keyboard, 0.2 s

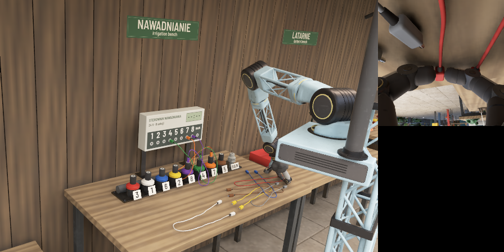R 641 859 1966, 44 86 24, -36 -7 93, 11, tips 0 -19 158, 30 125 157, 0 15 160, -30 125 157. Camera 868, 2 28 96, 100 -8 0

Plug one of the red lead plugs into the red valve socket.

> x11 thumb 0 11 -7 index 0 -5 5 middle 0 -18 -12 ring 0 -6 5
